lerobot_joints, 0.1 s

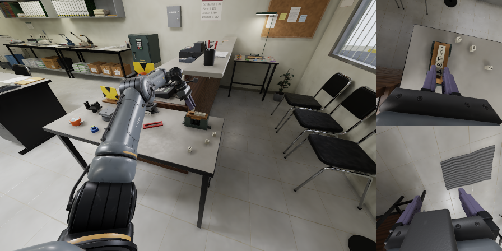R joints 90 0 -109 81 -71 4 -153, 461 46 706, 0 1 -100, -59 -81 -1, 94. L joints 157 63 130 40 64 72 -41, 366 786 985, 42 -25 -87, -51 -86 0, 19. Torso joints 245. Base. Head 77 37. Camera 179 85 1393, 18 78 -61, 97 -22 0
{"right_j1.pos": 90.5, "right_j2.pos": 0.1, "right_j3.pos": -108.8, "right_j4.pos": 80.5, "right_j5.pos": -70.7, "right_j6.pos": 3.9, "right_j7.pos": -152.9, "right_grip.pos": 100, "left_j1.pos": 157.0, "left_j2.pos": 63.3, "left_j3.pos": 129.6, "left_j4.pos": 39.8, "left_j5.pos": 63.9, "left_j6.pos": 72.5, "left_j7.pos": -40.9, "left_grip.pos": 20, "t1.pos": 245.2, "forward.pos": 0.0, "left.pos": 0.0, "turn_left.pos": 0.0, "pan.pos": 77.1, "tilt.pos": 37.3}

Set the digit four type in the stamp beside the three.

{"right_j1.pos": 90.5, "right_j2.pos": 0.0, "right_j3.pos": -108.8, "right_j4.pos": 80.5, "right_j5.pos": -70.8, "right_j6.pos": 3.9, "right_j7.pos": -152.9, "right_grip.pos": 100, "left_j1.pos": 156.7, "left_j2.pos": 63.4, "left_j3.pos": 129.7, "left_j4.pos": 39.8, "left_j5.pos": 63.9, "left_j6.pos": 72.3, "left_j7.pos": -40.9, "left_grip.pos": 0, "t1.pos": 245.2, "forward.pos": 0.0, "left.pos": 0.0, "turn_left.pos": 0.0, "pan.pos": 77.1, "tilt.pos": 37.3}
